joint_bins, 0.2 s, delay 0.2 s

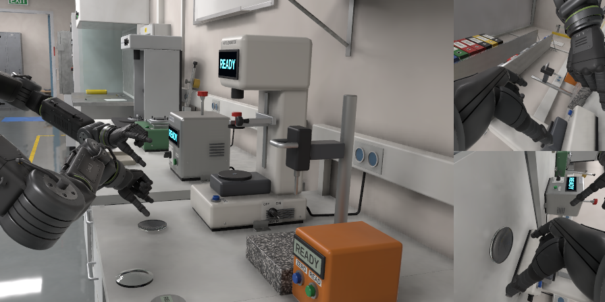R joints 47 27 -77 113 7 -60 -1, 500 22 64, 68 -18 -71, 26 96 1, 60, tips 13 -11 103, 13 88 104, 5 37 62, -9 33 56, -18 33 51. L joints 59 68 -88 113 56 23 -14, 513 137 171, 70 -52 -50, -5 65 -75, 61, tips 13 10 103, 13 -89 104, 5 -37 63, -8 -34 55, -18 -33 50. Torso joints 795. Camera 325 -1039 408, 32 93 -19, 95 -32 3

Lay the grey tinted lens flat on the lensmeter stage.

124 126 127 121 122 134 130 190 128 128 128 128 128 128 128 128 128 128 128 128 128 128 128 128 128 128 128 128 128 128 191 128 128 128 128 128 128 128 128 128 128 128 128 128 128 128 128
